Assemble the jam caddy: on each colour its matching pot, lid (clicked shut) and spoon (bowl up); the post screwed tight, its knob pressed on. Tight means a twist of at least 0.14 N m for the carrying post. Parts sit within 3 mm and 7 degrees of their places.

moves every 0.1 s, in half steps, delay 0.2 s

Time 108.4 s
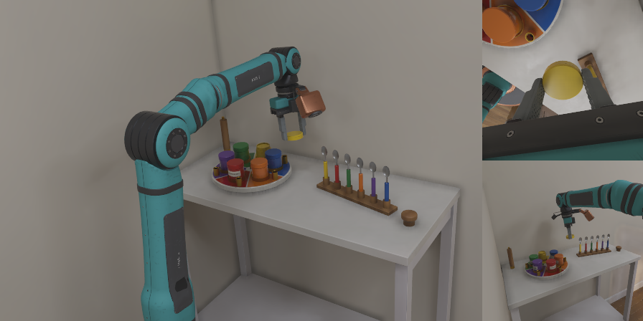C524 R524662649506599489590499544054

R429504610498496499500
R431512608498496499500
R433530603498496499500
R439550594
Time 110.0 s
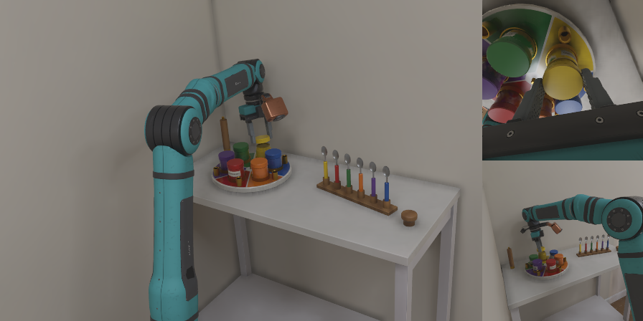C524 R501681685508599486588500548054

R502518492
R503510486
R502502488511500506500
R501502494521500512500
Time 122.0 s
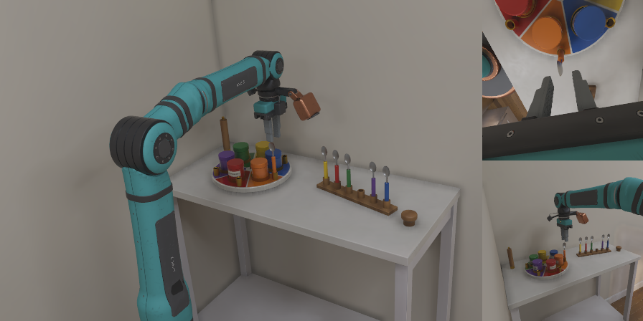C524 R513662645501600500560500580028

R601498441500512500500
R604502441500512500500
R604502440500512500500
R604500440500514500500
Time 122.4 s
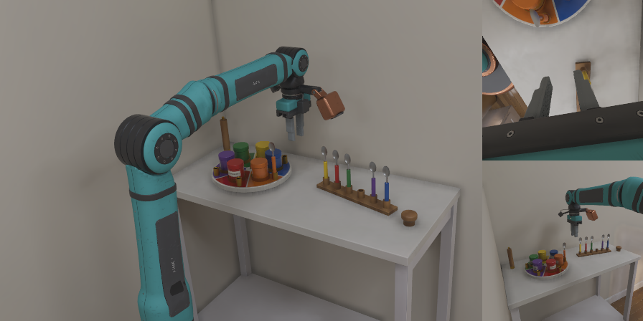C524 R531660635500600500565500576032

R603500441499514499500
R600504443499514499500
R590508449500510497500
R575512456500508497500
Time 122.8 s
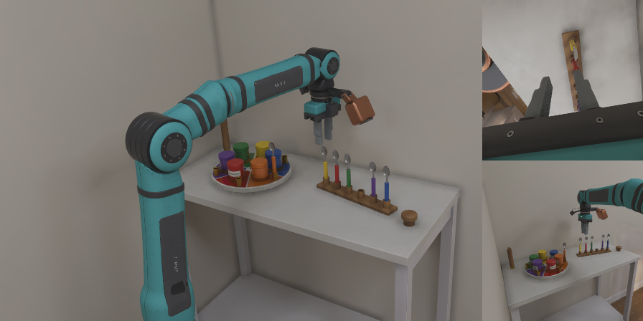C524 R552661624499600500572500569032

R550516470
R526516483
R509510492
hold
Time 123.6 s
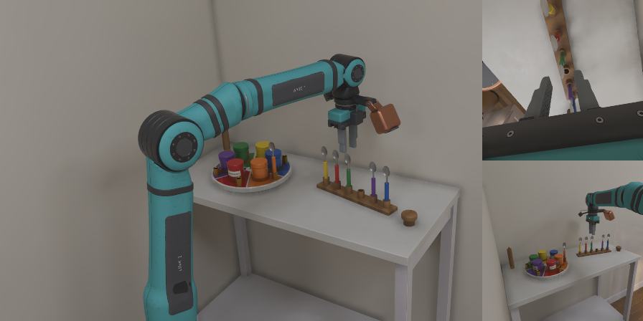C524 R564665617500600500575500566032

R499528499
R499556499
R499578499
R497584497
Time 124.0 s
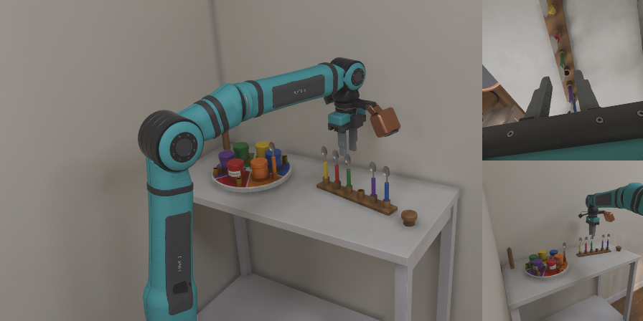C524 R564670617500600500575500566032

R497574497
R497552497
R499532499
R499514499
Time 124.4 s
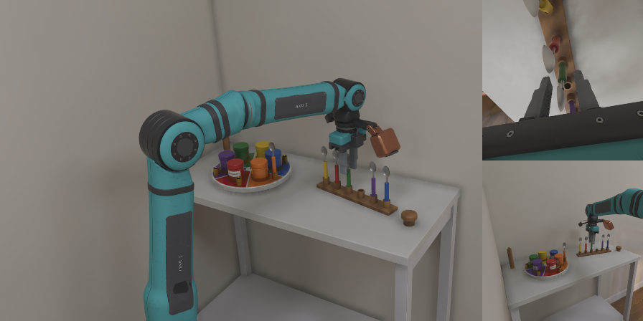C524 R564684617500600500575500566032

hold
hold
R499496499500500500468
hold
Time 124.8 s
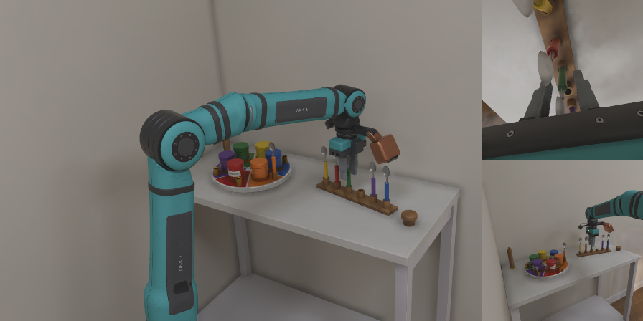C524 R564687617500600500575500566032

hold
hold
hold
hold
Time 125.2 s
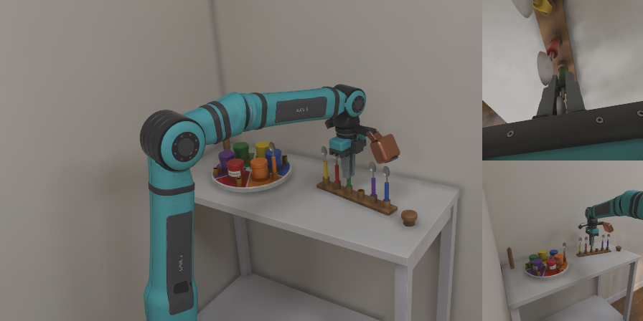C524 R564687618500600500575500566010

R497484497
R497470497
R497452497
R499438499
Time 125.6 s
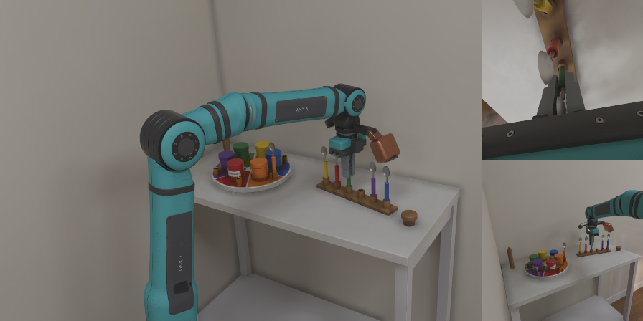C524 R564685617500600500575500566010

R499418499
R496396502
R489382503500498500500
R484378509500496500500
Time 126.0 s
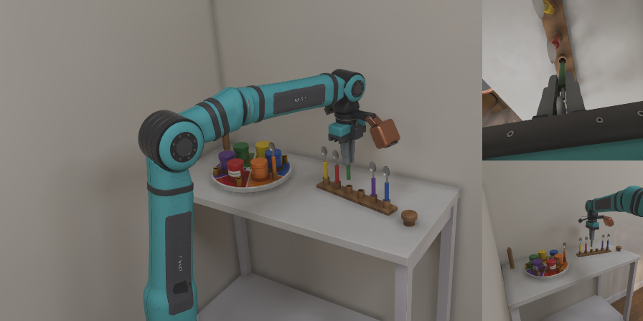C524 R564671618500600500575500566010

R474380517500494500500
R462384527
R444400540501494501500
R428420553501494501500
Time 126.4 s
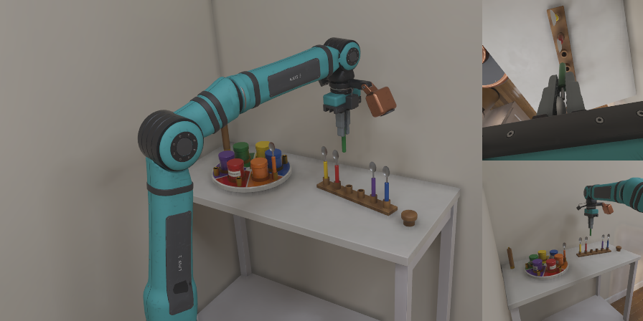C524 R560649621501600500573500568010

R415452563501494501500
R406480571500494500500
R400504573500494500500
R401516573501494501500
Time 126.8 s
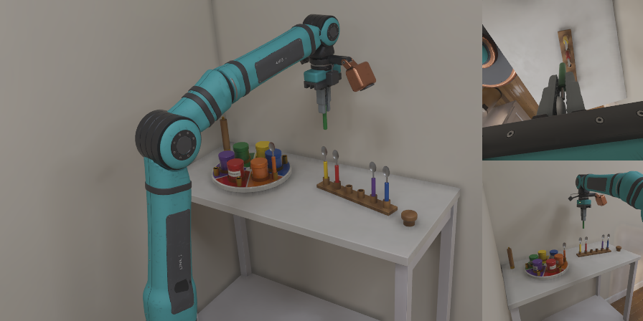C524 R545638632501600500570500571010

R400522572501494501500
R403524573
R401524573501494501500
R402524574501494501500
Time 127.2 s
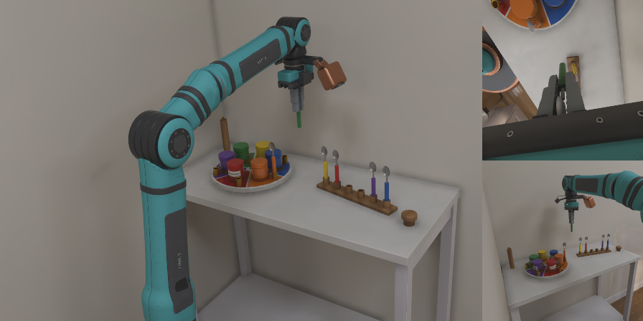C524 R527642646501600500568500573010

R400522574501494501500
R401524575501494501500
R401524573501494502500
R402524573501494502500
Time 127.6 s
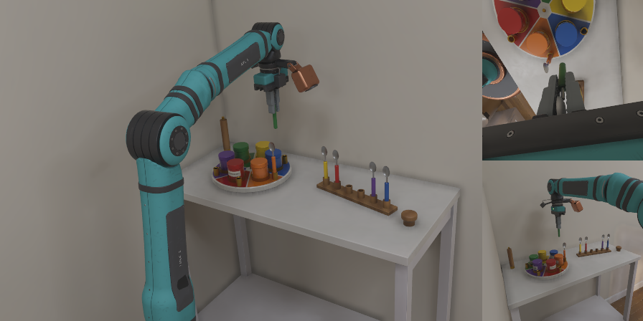C524 R511646659501600500565500576010

R403524574
R400526574501496502500
R403534574501494502500
R407542570500494500500
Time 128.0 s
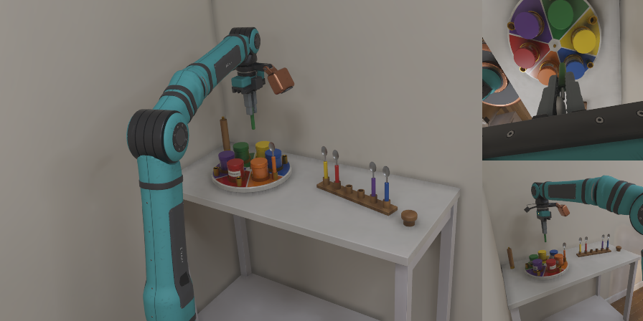C524 R491652675500600500563500578010

R415560564500494500500
R424574556
R445580539
R465580524501498502500
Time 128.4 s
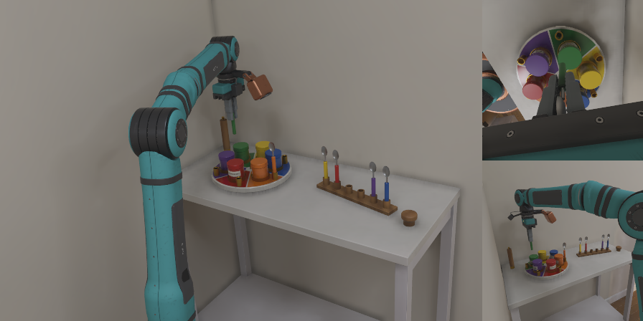C524 R477660686501600499560500580010

R484562509
R494540502
R497518500
hold
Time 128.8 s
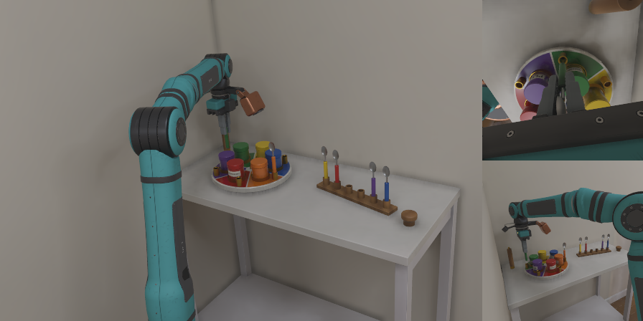C524 R471674690500600499559501581010

hold
hold
R499504498
R499512498502500499500
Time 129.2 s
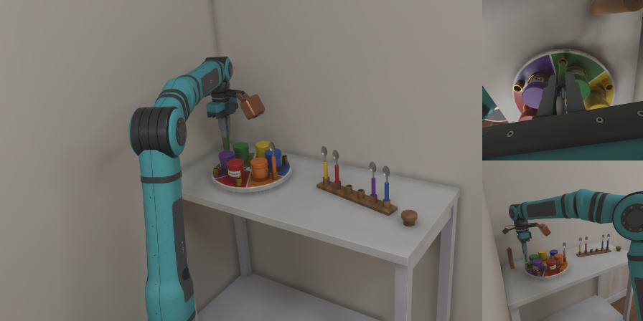C524 R471676691500600500559500581010

R499516498
R499516498
R499518498
R499524498
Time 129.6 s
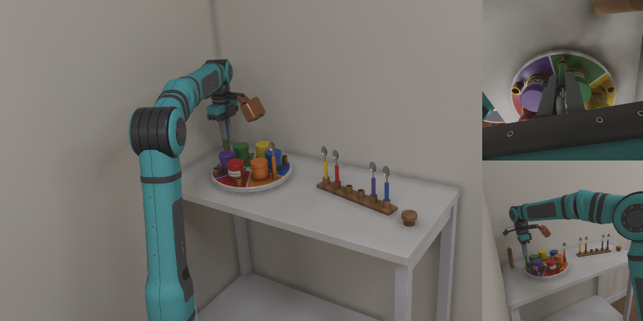C524 R471678691500600500559500581010

R498530497
R499528498
R499518498
hold
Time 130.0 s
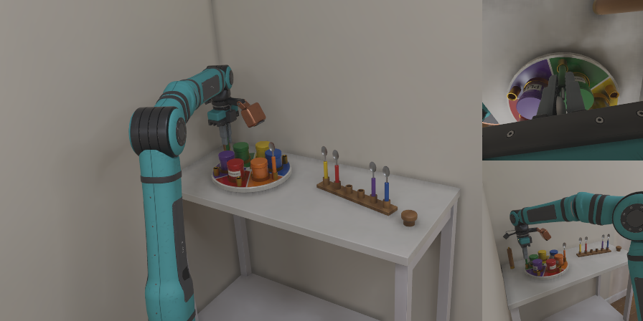C524 R471684691500600500559500581010

hold
R499500498500500500518
hold
hold
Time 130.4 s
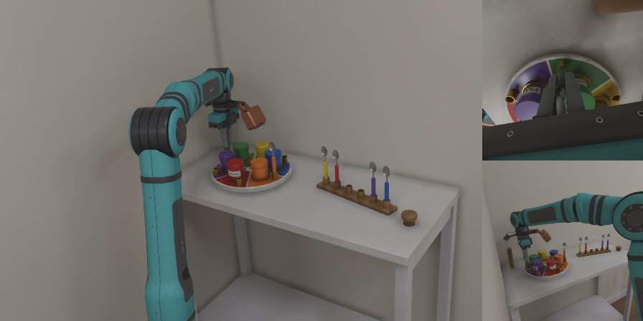C524 R471685691500600500559499581010

R498498497
R498494497
R499482498
R499462498
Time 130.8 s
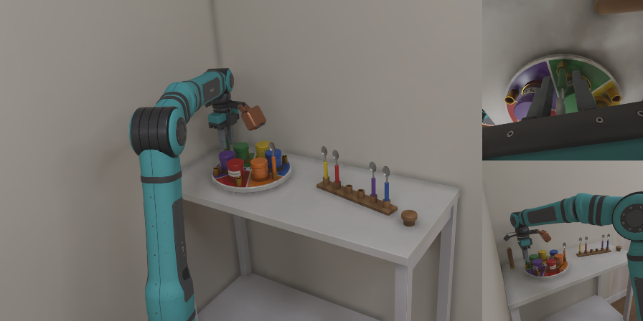C524 R471685691500600500559500581028

R499430498
R499404496
R502396493
R513408488
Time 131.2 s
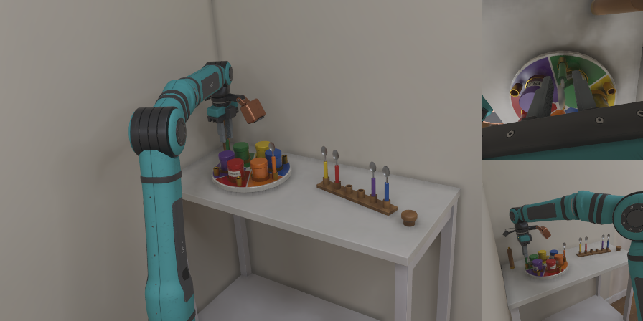C524 R471677691500600500559500581028

R541434468500502500500
R570458446500504500500
R592480430500506500500
R601492424500508500504
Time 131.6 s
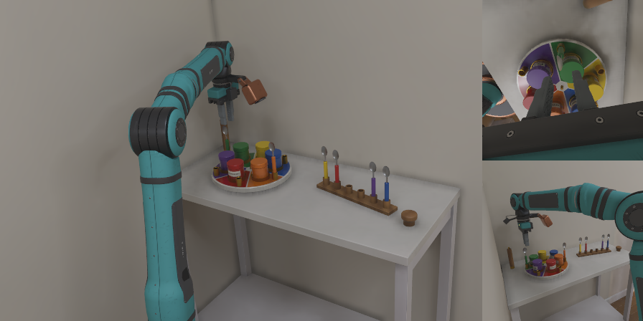C524 R478661686500600501560499580028

R604498423499510498500
R606500422499510498500
R605500420499510498500
R605502420500510500500
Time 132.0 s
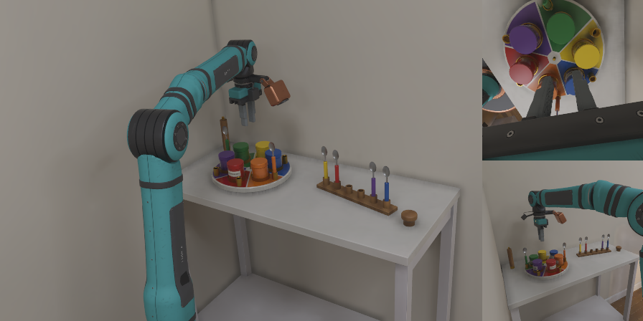C524 R497660672500600500564500576028

R605500422499510498500
R605502422499510499500
R605500422499510499500
R606500420499510499500
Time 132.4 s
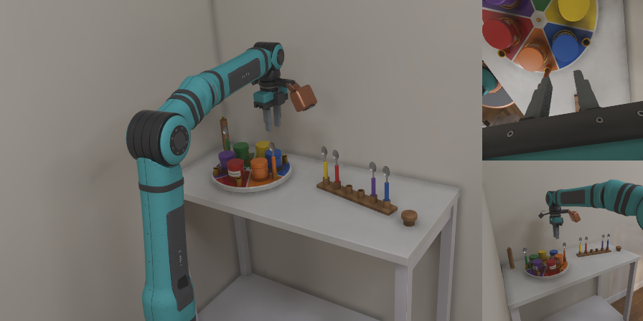C524 R517661658500600500569500572032

R607500420500508497500
R604502423500508497500
R593504429500508497500
R581508439499506499500
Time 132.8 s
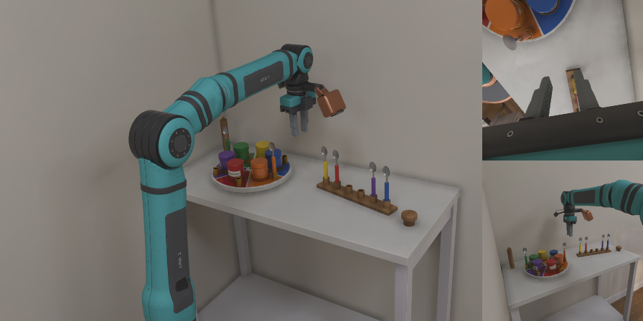C524 R534661645500600500573500569032

R556514456
R533518475
R511512488
hold
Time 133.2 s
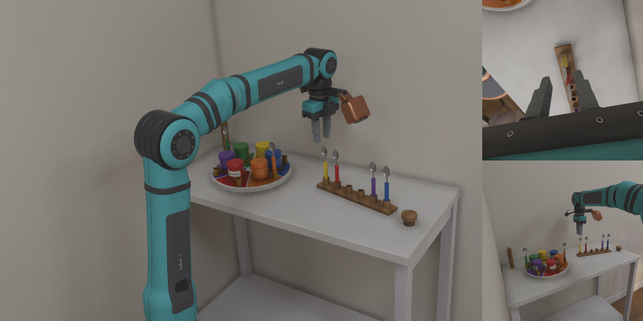C524 R548664635499600500575500566032

hold
R499498499
hold
R499500499
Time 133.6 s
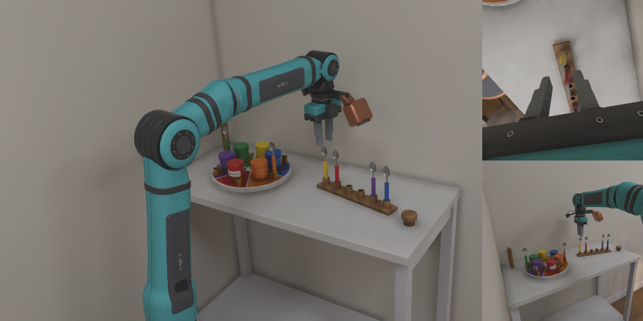C524 R549665634500600500575500566032

R499510499
R499528499
R499556499
R499576499
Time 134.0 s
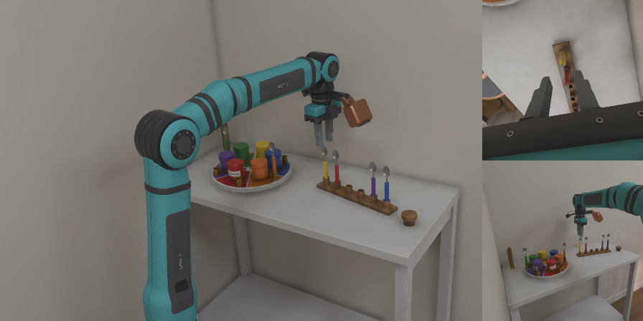C524 R549667634500600500575500566032

R499582499
R499574499
R498552496
R498532496
